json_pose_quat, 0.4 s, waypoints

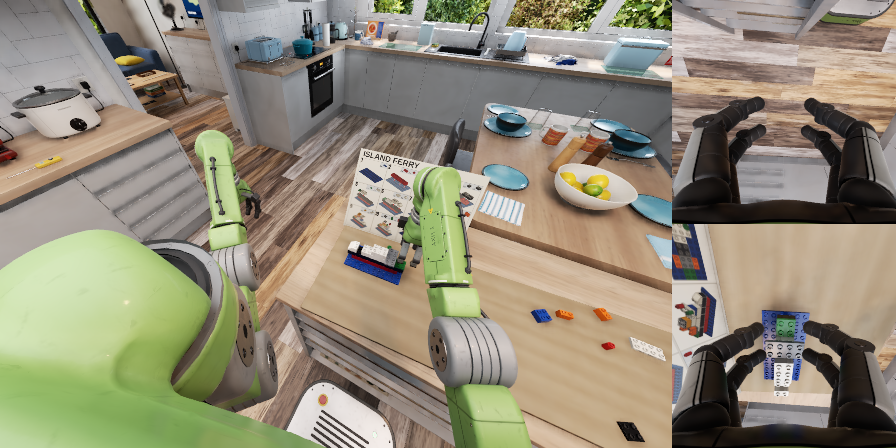R 538 24 128, 0 0 -100, -99 -13 0, 43, tips 18 -29 147, 18 29 146, -18 30 146, -18 -30 146. L 405 529 146, 0 0 -100, -100 -4 0, 43, tips 18 30 146, 18 -29 146, -18 -30 146, -18 30 147. Base. Camera 103 39 684, 59 31 -75, 46 -89 0
{"right": {"position": [0.538, 0.024, 0.128], "rotation": [0.001, -0.753, 0.658, 0.000], "gripper": 0.043, "thumb": [0.018, -0.029, 0.147], "index": [0.018, 0.029, 0.146], "middle": [-0.018, 0.030, 0.146], "ring": [-0.018, -0.030, 0.146]}, "left": {"position": [0.405, 0.529, 0.146], "rotation": [0.002, 0.722, -0.691, 0.001], "gripper": 0.043, "thumb": [0.018, 0.030, 0.146], "index": [0.018, -0.029, 0.146], "middle": [-0.018, -0.030, 0.146], "ring": [-0.018, 0.030, 0.147]}, "base": [0.000, 0.000, 0.000]}

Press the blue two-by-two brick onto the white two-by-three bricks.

{"right": {"position": [0.552, -0.129, 0.128], "rotation": [0.002, -0.805, 0.593, 0.002], "thumb": [0.018, -0.029, 0.146], "middle": [-0.018, 0.029, 0.146], "ring": [-0.018, -0.030, 0.147]}, "left": {"position": [0.406, 0.529, 0.145], "rotation": [0.001, 0.722, -0.691, 0.001], "gripper": 0.044, "index": [0.018, -0.030, 0.146], "middle": [-0.018, -0.029, 0.146], "ring": [-0.018, 0.030, 0.146]}}
